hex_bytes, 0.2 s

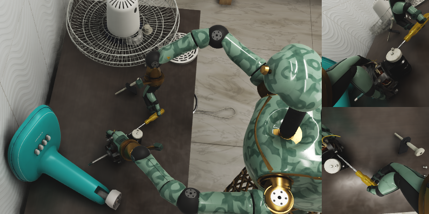R 32 1566 886, 37 58 -73, -42 80 42, 10, tips 13 26 105, 17 49 106, 4 49 105. L -88 1567 762, -12 99 12, 61 17 -78, 71, tips 3 1 103, 19 -84 106, 4 -81 105. Camera 1615, 3 86 50, 100 -3 0

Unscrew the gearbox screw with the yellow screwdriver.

8008058029E6820843FE58008008008008008008008008007FF8008008008008004E8800800800800800800800800800
